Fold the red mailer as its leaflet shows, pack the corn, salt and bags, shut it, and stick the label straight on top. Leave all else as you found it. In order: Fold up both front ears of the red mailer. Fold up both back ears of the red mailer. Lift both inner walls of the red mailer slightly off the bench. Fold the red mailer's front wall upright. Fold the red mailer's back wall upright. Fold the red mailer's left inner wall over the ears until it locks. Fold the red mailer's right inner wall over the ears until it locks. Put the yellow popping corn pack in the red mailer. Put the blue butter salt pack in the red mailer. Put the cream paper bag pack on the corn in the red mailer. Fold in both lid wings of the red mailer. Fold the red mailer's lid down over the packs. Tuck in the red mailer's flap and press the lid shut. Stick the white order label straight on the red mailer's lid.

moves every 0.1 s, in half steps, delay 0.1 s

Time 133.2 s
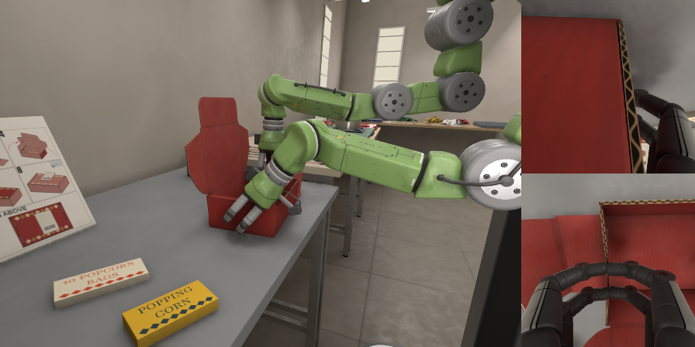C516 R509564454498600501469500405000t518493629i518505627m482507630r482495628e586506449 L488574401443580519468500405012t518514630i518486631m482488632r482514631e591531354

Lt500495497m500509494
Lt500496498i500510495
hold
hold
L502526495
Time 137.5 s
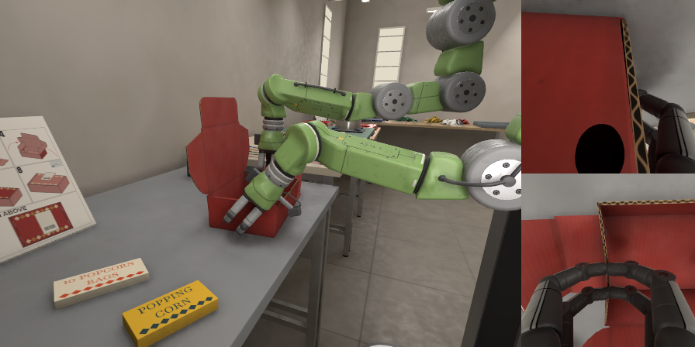C516 R509563453498600501469500405000t518493629i518505627m482507630r482495628e586505449 L488575401442579520470501405005t518513629i518492629m482491630r482512629e591531355

L503516497
Rm500472478 L503504497i500524480
Rm500472480 L504496498t500488492i500519486m500520486r500480487
L500494500t500496497i500508496m500507496r500492496
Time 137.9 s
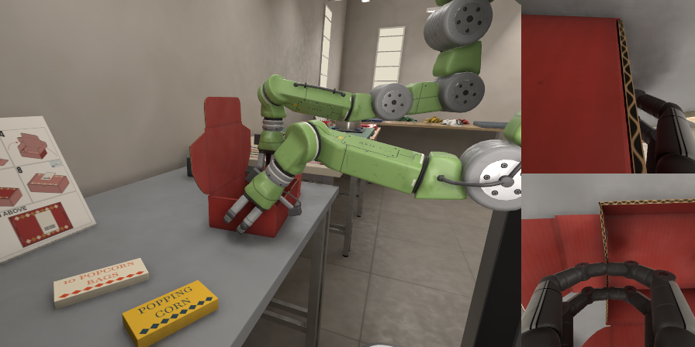C516 R509564454498600501469500405000t518493629i518505627m482506628r482495628e587506449 L488575400442580518470500405004t518511629i518491630m482491630r482512629e592531354

Lt500501500i500500499m500499500r500500499
Lt500502500i500499500r500501500
Lt500502499i500498499m500498499r500502499
Lt500502499i500498499m500498499r500502499
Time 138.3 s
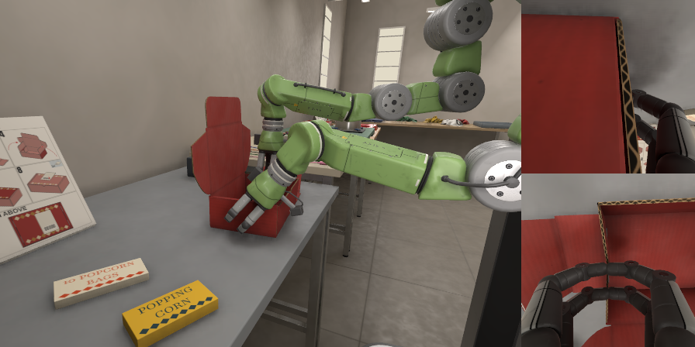C516 R509564454498600501469500405000t518494629i518505627m482506628r482495628e586506449 L489574400440578519470499405008t518513630i518489631m482489631r482513630e594531353

Lt500506500i500493499m500493499r500506500
Lt500505501i500492500m500492500r500505501
Li500493500
Lt500501501i500497501m500497501r500502501
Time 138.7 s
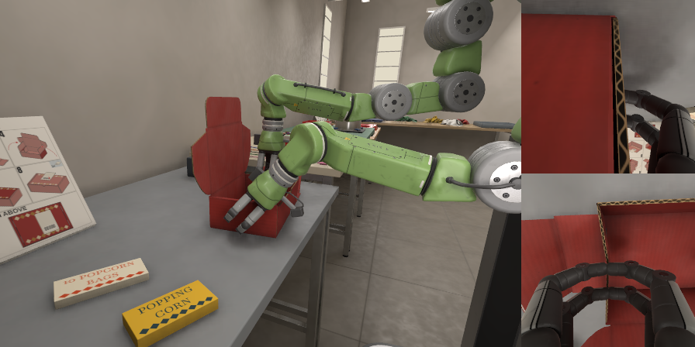C516 R509564453498600501469500405000t518494629i518505627m482506629r482495628e586506449 L488574400439577519469500405018t518518629i518483630m482484630r482517630e594531353

hold
hold
L497500503499500498500i500501500
L497484503495500485500
L497468503491500471500
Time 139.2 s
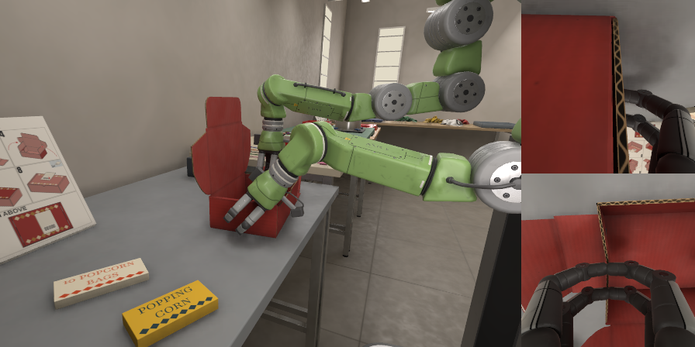C516 R509564453498600501469500405000t518494629i518505627m482506629r482495628e586506449 L489573400439577519469500405022t518519630i518480631m482480631r482519631e594531353

L497458503489500465500
L499458503488500464500
L500454500487500462500
L501452502487500462500t500498500i500503500m500503500r500497500
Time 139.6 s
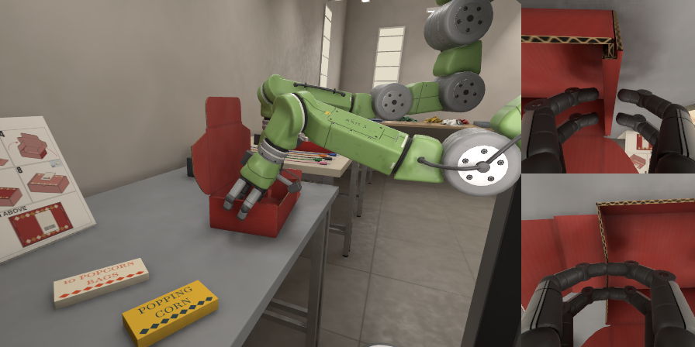C516 R509564453498600501469500405000t518494629i518505627m482506629r482495628e586506449 L489566400458590514469500405022t518519630i518481631m482480631r482519631e583525358

L501456508487500462500i500503499m500503499r500497499
L504464518487502462500t500494498i500509496m500510496r500491496
L509480540486502463500t501500500i500502499m500502499r500498499
L513500560487500466500t500496498i500507497m500507497r500493497
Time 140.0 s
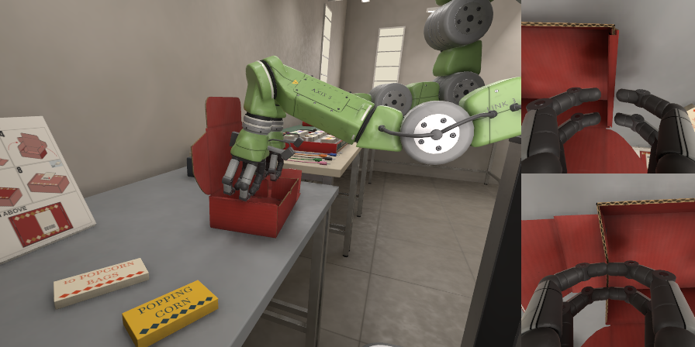C516 R509564453498600501469500405000t518494629i518505627m482506629r482495628e586506449 L491557401483598506469501405015t518516630i518485629m482484630r482515629e568515365

L520526574492500477500t500501501i500497502m500497502r500503502
L523550577t500501501
L515578554
L506594528
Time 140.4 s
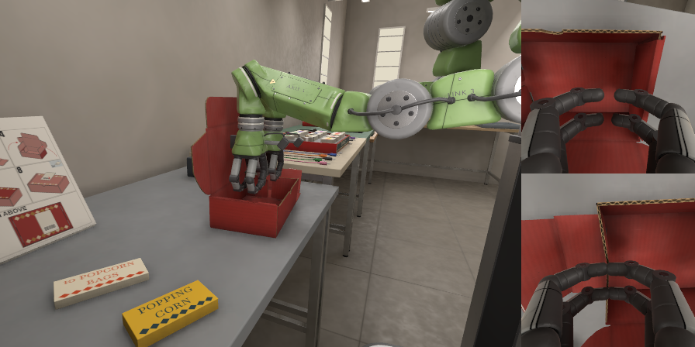C516 R509564453498600501469500405000t518494629i518505627m482506629r482495628e587506449 L496561414500600500469500405013t518515630i518486629m482486630r482514629e560508375

L500586509
L496566502
L499548498
L502534499
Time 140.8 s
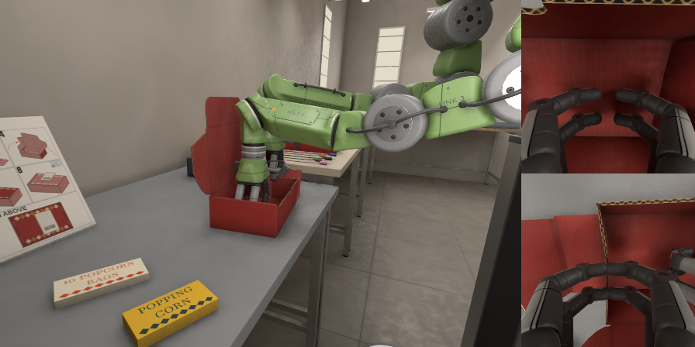C516 R509564453498600501469500405000t518494629i518505627m482506629r482495628e587506449 L497578418501600500469500405016t518516630i518484630m482484630r482516630e561514376

L504530498
Rm500472479 L505538498i500499501r500501501
Rr500527480 L505538496t500500502i500499502
L505538496
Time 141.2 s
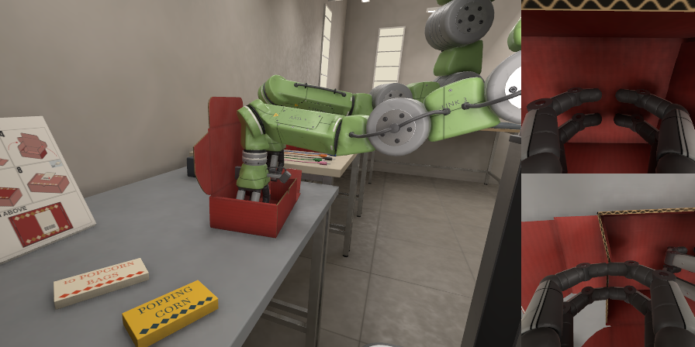C516 R509564453498600501469500405000t518495628i518505628m482506629r482495628e586506449 L497580418499600501469500405016t518516628i518484628m482485629r482516629e561515375

Lt500498501i500502501m500503500r500498500
Lt500495500i500506499m500507498r500494498
Lt500493499i500510497m500510496r500490496
R504528505t500512492i500479486m500477484r500522485 Li500508498
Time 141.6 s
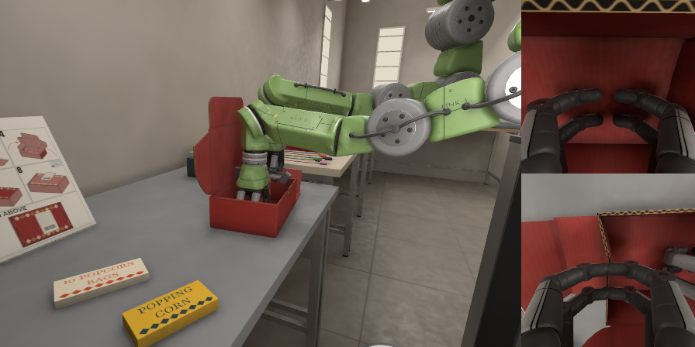C516 R509564453498600501469500405000t518495628i518505628m482506629r482495628e586506449 L497580418499600501469500405010t518513627i518487627m482488627r482513627e561516375

R505518506t500508495i500484491m500482489r500517490 Lt500498502i500504500m500504500r500496500
R504508509t500504497i500490495m500488493r500511493 Lt500501504i500499503m500498503r500501503
R504500509t500501499i500494498m500491496r500507496 Lt500504505i500496504m500496504r500504504
R503490507t500495500i500502500m500500498r500499498 Li500495505m500494505r500505505
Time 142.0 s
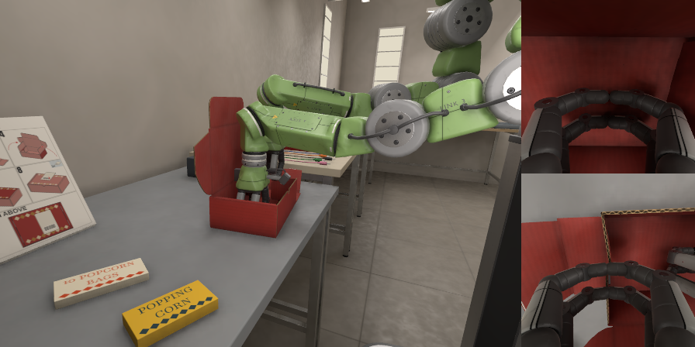C516 R510564454500600500469500405000t518494628i518504628m482506630r482495629e586505449 L497581418499600500469500405000t518509624i518493624m482494624r482507624e561516375

R501480506t500483503i500518503m500516501r500484501 Lt500505505i500494505r500506505
R498468505t500476502i500528503m500526501r500474502 Lm500493505
R501462513498500501500t501479501i500525502m500524501r500475502 Lt500506506i500493506r500507505
R513466544490500502500t501489500i500514500r500485501 Lm500492506
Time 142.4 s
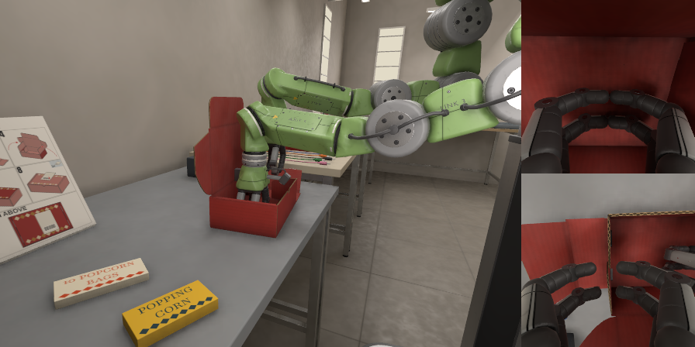C516 R511557456500600500469500405040t518471631i518527631m482526631r482474631e587502450 L497581418499600501469500405000t518509624i518493624m482493625r482508625e562516375

R524478579483500505500t500497500m500505500 Li500492506
R531494598477500508500i500501500m500501500r500499500
R529508599475500507500t500501500
R523526582476500506500i500499500r500501500e509518540 Lr500507505e504506498
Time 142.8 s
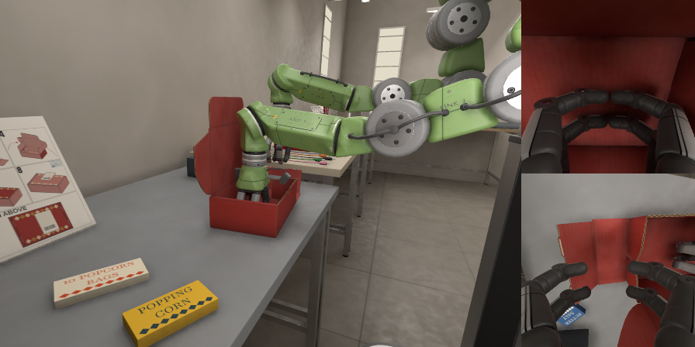C516 R516554472495599487469486406048t518468631i518532631m482531631r482468631e591502456 L497581418499600501469500405001t518510625i518492625m482492625r482509625e561516375

R516544561481500506500t500501500m500499500e504514520 Le504514498
R509562535485500505500t500501500
R503568516488500503500t500502500i500499500r500501500
R499546503495500502500m500499500
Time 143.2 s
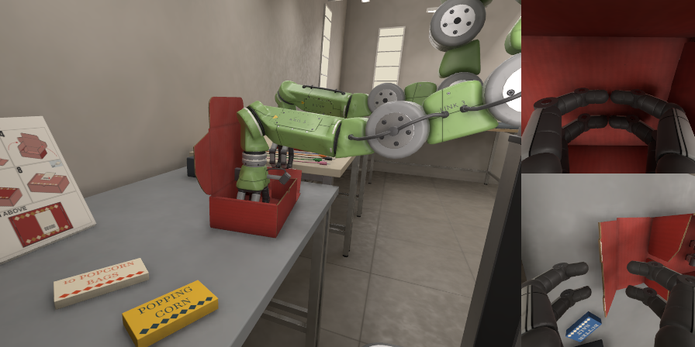C516 R519564483491596472470471409046t518469631i518531631m482531631r482469631e592504463 L497581418499600501469500405002t518510625i518492625m482492625r482509625e562517375

hold
R497502499
hold
hold
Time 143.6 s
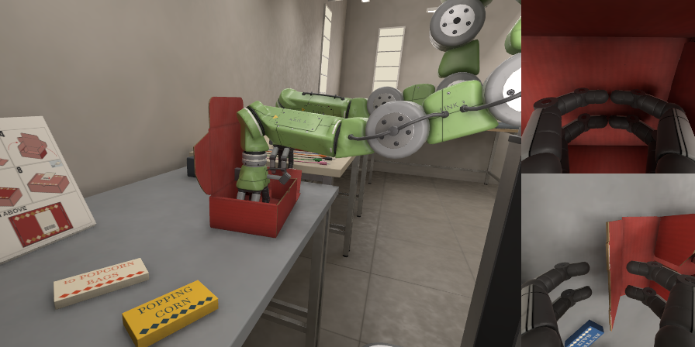C516 R519568483490595471471470409044t518470631i518530631m482530631r482470631e592507464 L497581418499600501469500405002t518510625i518492625m482492625r482509625e562516375

hold
R496504500
R494504501
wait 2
R491528480 L506530495505500496500
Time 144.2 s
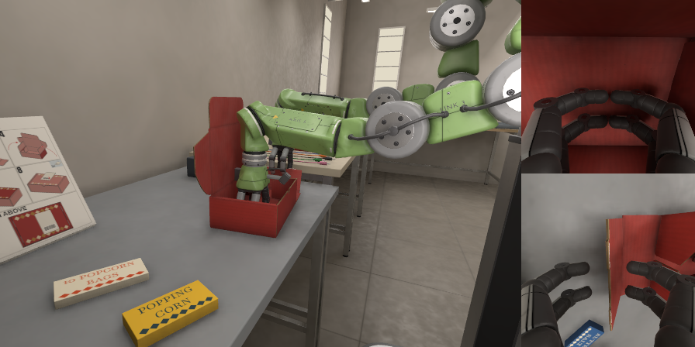C516 R519568483490595471471470409044t518470631i518530631m482530631r482470631e592507464 L497581418499600501469500405002t518510625i518492625m482492625r482509625e562516375

R485548461 L506530495510500493500
R482534449 L506532495514500492500
R483506451 L506532495516500493500
R486484463498500501500 L507532497515500493500
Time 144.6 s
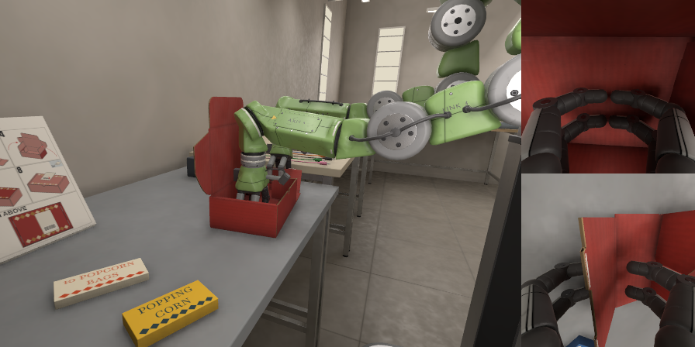C516 R516574476491595471471470409044t518470631i518530631m482530631r482470631e591510462 L497581418501600507469507405004t518510625i518491626m482491627r482509625e562517373

R489470476496500502500e500502496 L507534497512500492500e505510491
R492464482496500500500 L506534495510500493500e501512488
R490462478496500500500 L506536495e502512490
R488460473t500500499 Le501512493
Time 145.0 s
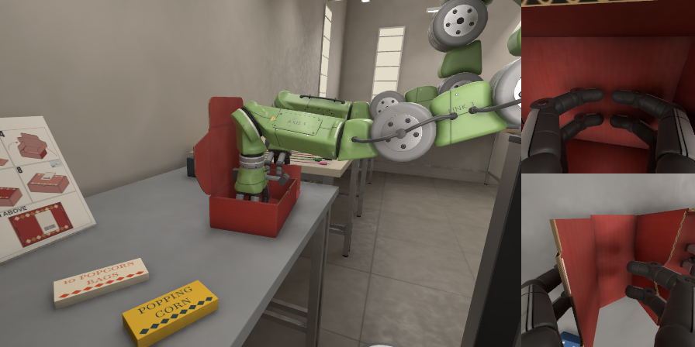C516 R515569470490595470471468410044t518470631i518530631m482530631r482470631e592509460 L497580418503599514469514406008t518511626i518487629m482487630r482510626e562517372

R486460469496500502500
R483464462
R482468455497500499500t500501500i500497499m500497499r500503499
R481472452497500499500t500503500i500494498m500494498r500507498 L506536495506500493500
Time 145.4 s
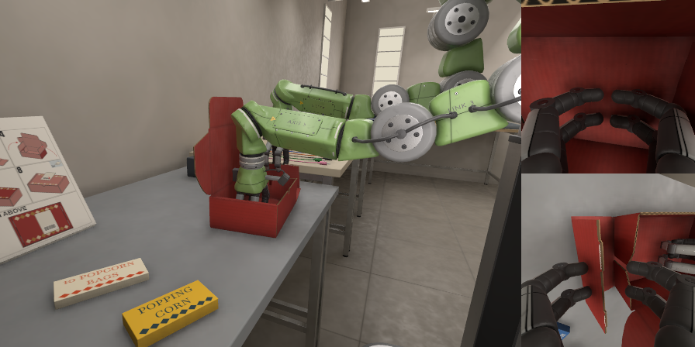C516 R512560463488594468471466411045t518469631i518530631m482530631r482470631e591505458 L497580418503599514469514406008t518511626i518487629m482486630r482510626e562517372

R480478450
R478486446t500504499i500494499m500494499r500507498
R478494446t500499500i500504501m500504501r500496501
R478502446497500499500
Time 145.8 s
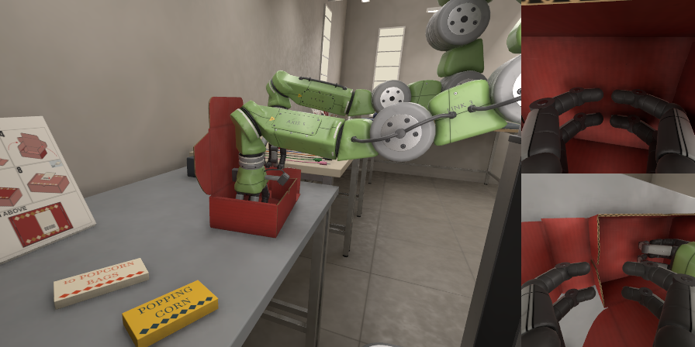C516 R509555453489594467471465411036t518472630i518525629m482524629r482476629e590503455 L497580418503599514470515406009t518511626i518486629m482486630r482510626e562517372

R481508447496500500500
R482514454m500503501
R483516462498500501500
R490514478498500501500
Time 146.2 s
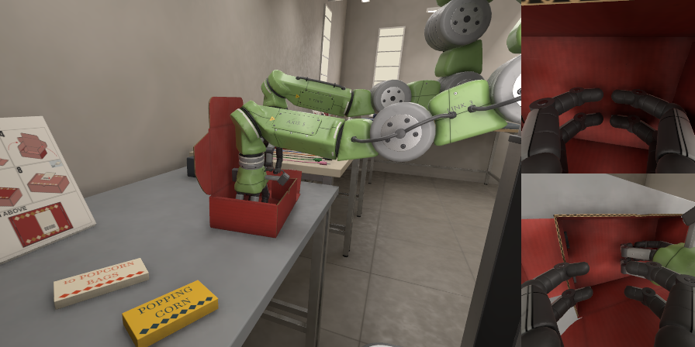C516 R505556441489593465471464411043t518470631i518529630m482529630r482471630e588503452 L497580418503599514470515406009t518511626i518486629m482486630r482510626e562517372

R494500492t500498500i500502500m500502500r500498500
R497468503r500497500
R500438509t500501500i500500501m500499500r500499500e497480503
R507430530505500498500m500499500r500501500e497482508
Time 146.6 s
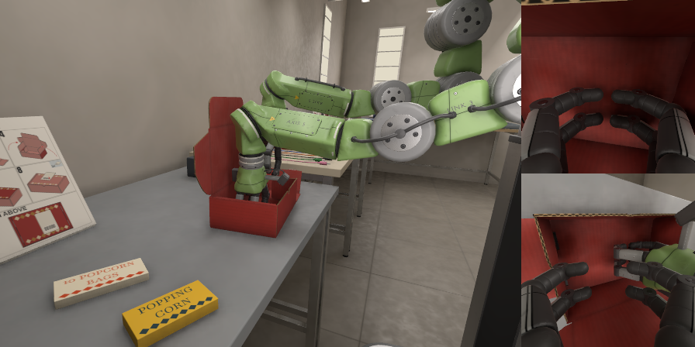C516 R505554439488593465471463412046t518469631i518531630m482531631r482469630e587503451 L497580418503599514470515406009t518511626i518486629m482486630r482510626e562517372

R516442556511500495500e499486512
R523464582521500493500e499490513
R525486592526500490500e499492513
R516498561518500492500e499494507
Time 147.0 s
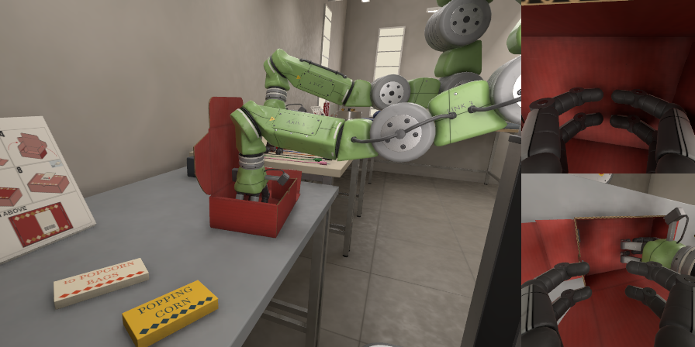C516 R508542450490596473471471409043t518470631i518530631m482530631r482470630e587500454 L497580418503599514470515406009t518511626i518486629m482486630r482510626e562517372

R503502523e499496503
Re497500499
R496502500
hold
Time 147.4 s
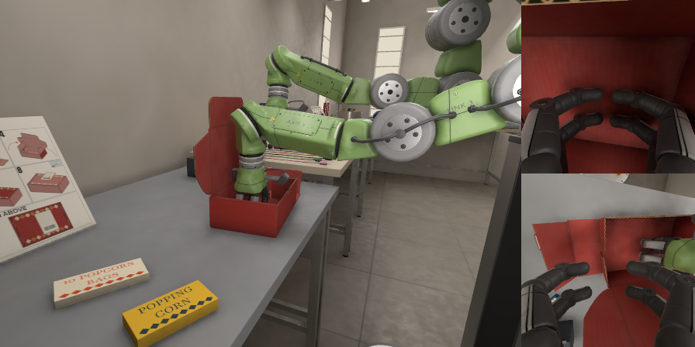C516 R511541458493598480470479407043t518470631i518530631m482530631r482470630e587499455 L497580418503599514470515406009t518511626i518486629m482486630r482510626e562517372

hold
hold
R510518542t500499500i500501500m500501500r500499500
R523534582
R529548594498500501500
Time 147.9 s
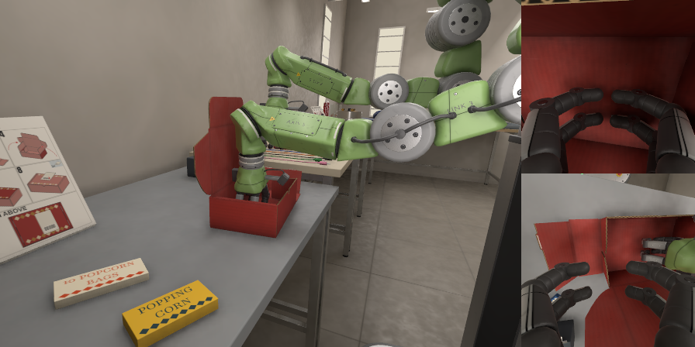C516 R512542461493598480470479407043t518470631i518530631m482530631r482470630e588500456 L497580418503599514470515406009t518511626i518486629m482486630r482510626e562517372

R526558587496500502500t500499500
R520574570492500501500
R512586547490500502500
R502592519493500503500 L506538495
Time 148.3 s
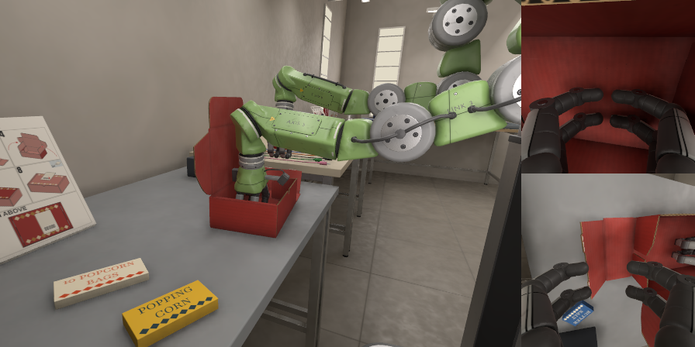C516 R518554479492597476470475408045t518469631i518531631m482531631r482469630e591506462 L497580418503599514470515406009t518511626i518486629m482486630r482510626e562517372

R493586494496500502500
R486570469502500499500
R482552455508500499500
R481530452513500499500
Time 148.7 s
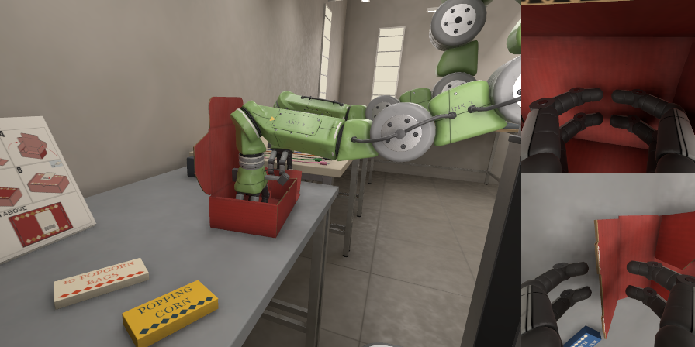C516 R518572479492596472470471409045t518469631i518531631m482531631r482469630e591514462 L497580419503599514470514406009t518511626i518486629m482486630r482510626e562517372

R482510454515500495500
R485494467521500493500
R492488482525500491500
R494484487523500492500e495500483 Le503510492
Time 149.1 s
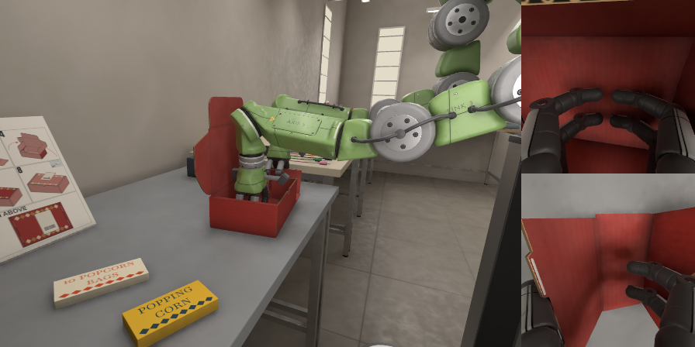C516 R515575471495599484470483406046t518469631i518531631m482531631r482469630e591515457 L497580418503599514470515406009t518511626i518486629m482486630r482510626e562517372

R492482488519500494500
R492480486515500495500t500501500
R490478483513500494500
R489476481513500494500
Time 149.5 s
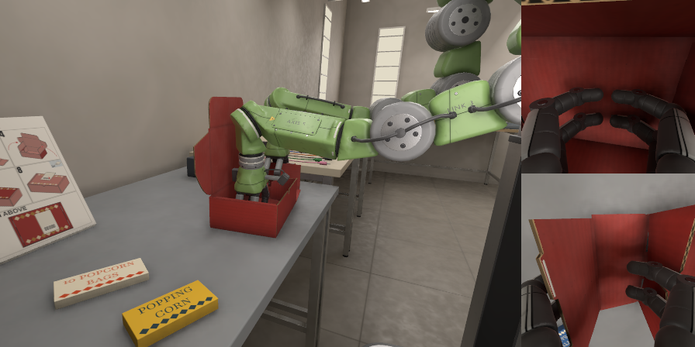C516 R514570469499600500469500405046t518468631i518531631m482531631r482468631e589514453 L497580419503599514470514406009t518511626i518486629m482486630r482510626e562517372

R488476479515500495500r500501500
R489478476515500495500t500501499
R489482474515500493500
R490490483509500496500
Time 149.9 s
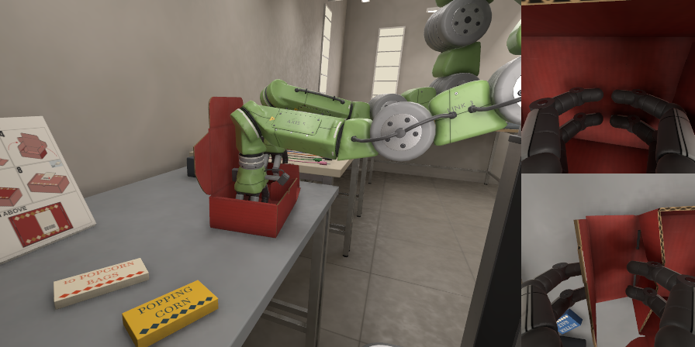C516 R513565465502600509470510405046t518468631i518531631m482531631r482468631e587512451 L497580418503599514470514406009t518511626i518486629m482486630r482510626e562517372

hold
Rt500502500
Rr500502500
R497502503t500500501i500497500m500497500r500501500
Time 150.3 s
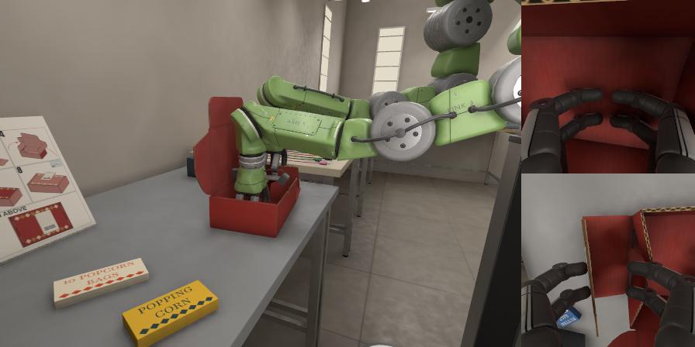C516 R512564463504599513470514406046t518469631i518531631m482531631r482469631e586510449 L497580418503599514470514406009t518511626i518486629m482486630r482510626e562517372

R503502516492500501500t500499501i500495500m500495500
R507504530483500505500i500495500
R507506536479500507500t500499500i500495500m500495500
R507504534481500506500i500495500m500495500
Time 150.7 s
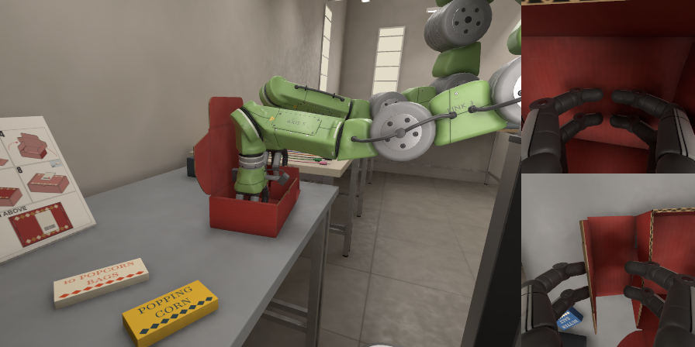C516 R514564466502600507469507405042t518468632i518527631m482527631r482469631e587511452 L497580418503599514470515406009t518511626i518486629m482486630r482510626e562517372

R507506530486500504500i500495500m500495500
R504508524490500502500i500495500m500495500r500499500
R503508523492500501500i500495500m500495500
R503508523492500501500i500495500m500495500
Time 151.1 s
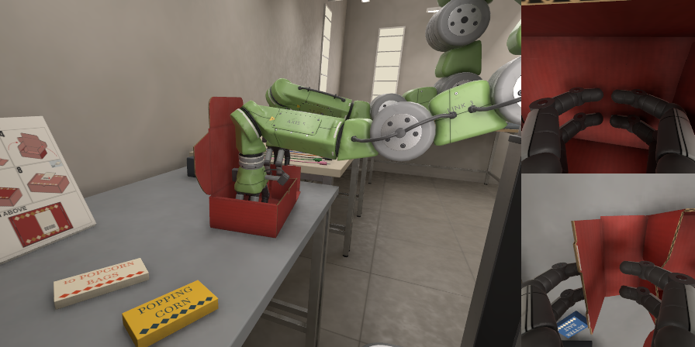C516 R515565472498600496469495405037t518468631i518521631m482522631r482469631e590512456 L497580418503599514470515406009t518511626i518486629m482486630r482510626e562517372

R501506513i500495500m500495500
Ri500495500m500495500
Ri500495500m500495500
Ri500495500m500495500
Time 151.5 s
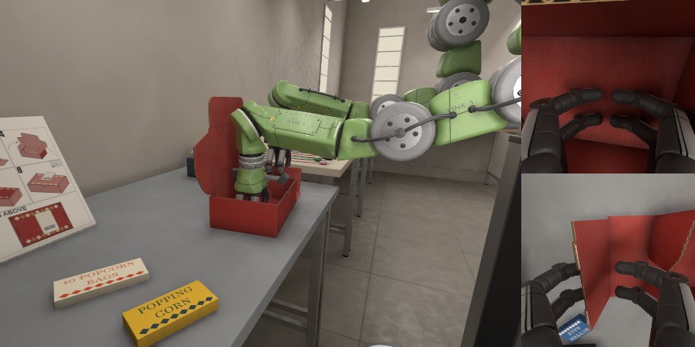C516 R516566475497600492470491405032t518468631i518516631m482516631r482468631e590512457 L497580419503599514470514406009t518511626i518486629m482486630r482510626e562517372

Ri500495500m500495500
Ri500495500m500495500
Ri500495500m500495500
Rt500499501i500495500m500495500
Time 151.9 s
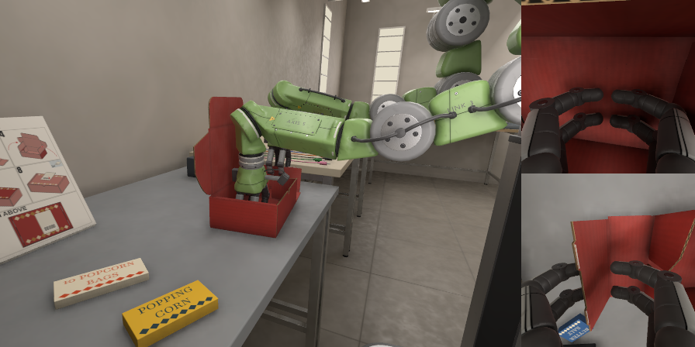C516 R516566475497600492470492405025t518468631i518509631m482509631r482468631e590512457 L497580418503599514470514406009t518511626i518486629m482486630r482510626e562517372

Rt500500501i500499499m500499500
Rt500505498i500493495m500494496r500508497
Rt500511496i500488491m500488491r500516494
Rt500513495i500484489m500484489r500520492
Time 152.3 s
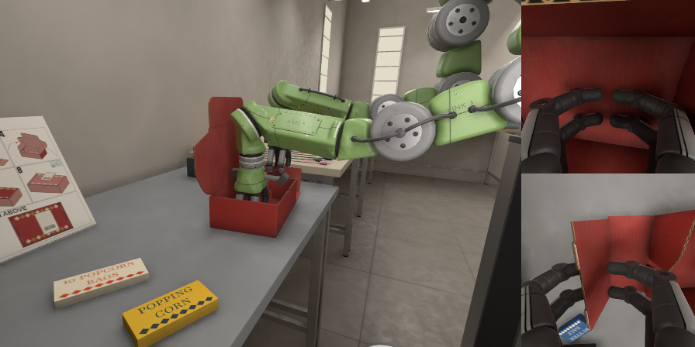C516 R516566475497600492470492405021t518468632i518506630m482506630r482469631e590512457 L497580418503599514470515406009t518511626i518486629m482486630r482510626e562517372

Ri500489492m500489492r500514494
Rt500511496i500487495m500487495r500515495
R497504503498500501500t500509497i500488496m500488496
R499510513488500503500r500516495
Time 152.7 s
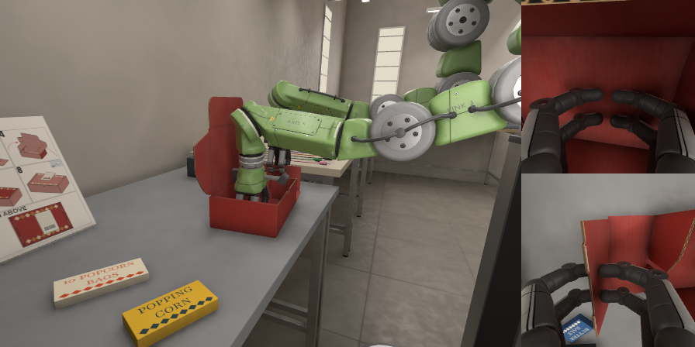C516 R516566475497600492469491405000t518479629i518495625m482496625r482480628e591512457 L497580418503599514470515406009t518511626i518486629m482486630r482510626e562517372

R504516524479500507500t500509495i500488492m500488492r500517492
R507518530475500507500
R506518528476500506500
R503512521485500505500r500518490
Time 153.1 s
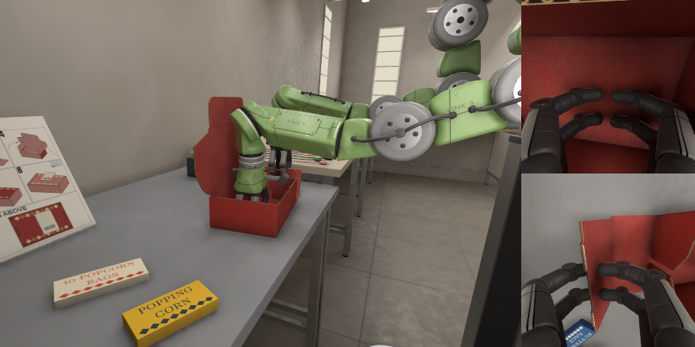C516 R517568478493597479470478407000t519479630i518495626m482495626r482479630e591513461 L497580419503599514470515406009t518511626i518486629m482486630r482510626e562517372

hold
hold
hold
hold
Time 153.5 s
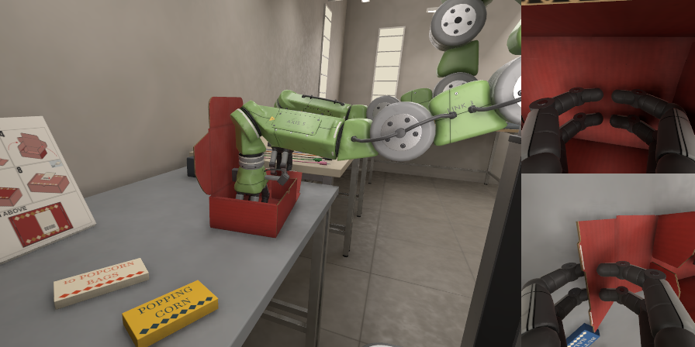C516 R518569480490595472471470409001t519478631i518495626m482495626r482479630e592513463 L497580419503599514470515406009t518511626i518486629m482486630r482510626e562517372

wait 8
R495490494507500497500
R492480482513500494500i500488493m500488492r500519489
R489474476515500493500
R489474474517498495500
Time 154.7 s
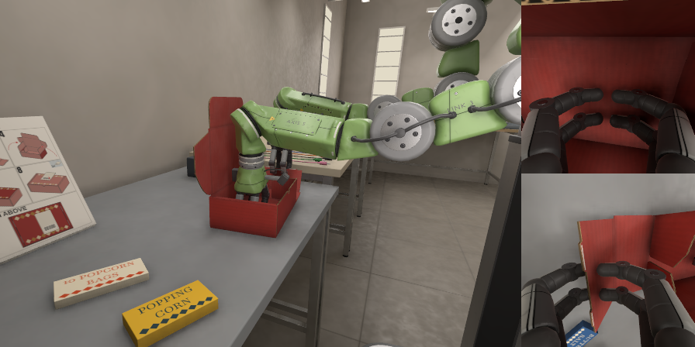C516 R517567478491597476470474408000t519479631i518495626m482495626r482479630e592512461 L497580419503599514470514406009t518511626i518486629m482486630r482510626e562517372

R488474473519498494500
R487474471519500494500
R487476471521500493500t500509495i500488491m500488490
R487476471520500491500
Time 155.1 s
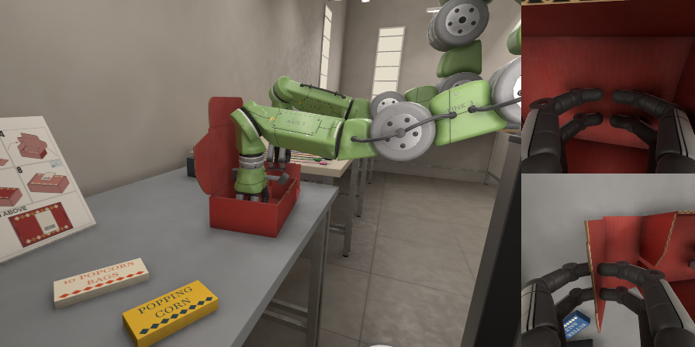C516 R516561473495599488469487406000t519480630i518495627m482495627r482480629e590510457 L497580419503599514470514406009t518511626i518486629m482486630r482510626e562517372

R485476467520500491500
R485478465519500494500
R483480462519500494500
R483484457519500494500
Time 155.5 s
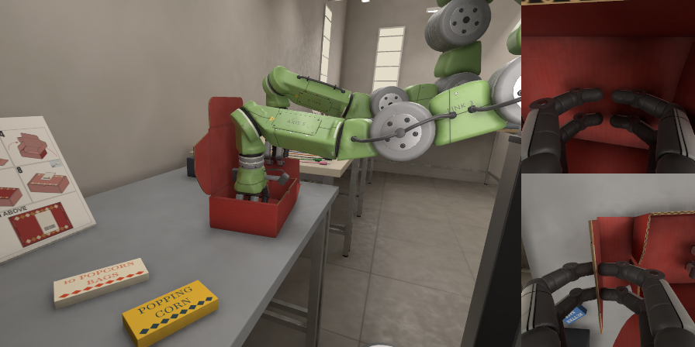C516 R514556467500600503469503405000t519480630i518495627m482495627r482481629e588507453 L497580419503599514470514406009t518511626i518486629m482486630r482510626e562517372

R482488455519500494500t500507496i500488489m500487489
R480490456518500492500
R482496454516500493500
R482500455515500493500
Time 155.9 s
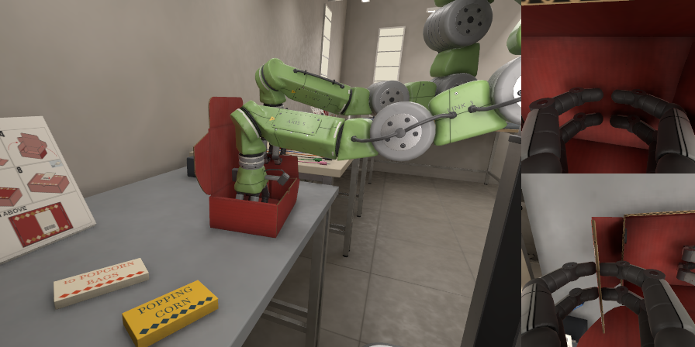C516 R511552458505598518469519407000t519480630i518495627m482496627r482480629e583503447 L497580419503599514470514406009t518511626i518486629m482486630r482510626e562517372

R483506462511500495500
R485508465507500497500i500487489m500486488r500516492
R486510469503498497500
R488512473503500497500
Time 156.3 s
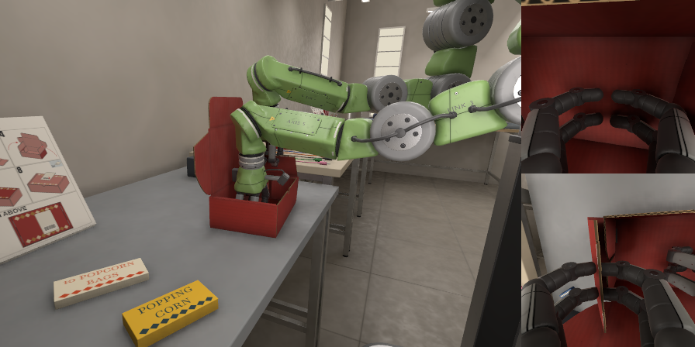C516 R508552450509595529470530410000t519479629i518495628m482496628r482480628e578501441 L497580419503599514470515406009t518511626i518486629m482486630r482510626e561517372

R490512483
Rt499508497i500486487m500486487
hold
hold
